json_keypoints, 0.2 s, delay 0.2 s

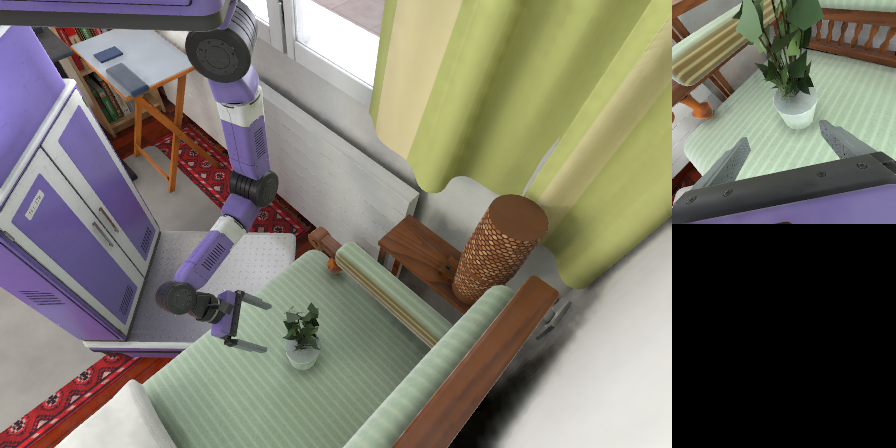R 353 -331 601, 69 0 -73, 0 -100 -1, 110. Camera 531 -723 1655, 1 57 -82, 100 0 2
{"arm": {"points": [270.2, -331.3, 688.4, 352.9, -265.8, 601.7, 352.6, -395.8, 600.8]}}

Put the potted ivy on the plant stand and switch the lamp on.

{"arm": {"points": [258.4, -355.7, 670.5, 354.6, -293.4, 596.5, 350.4, -423.3, 595.7]}}
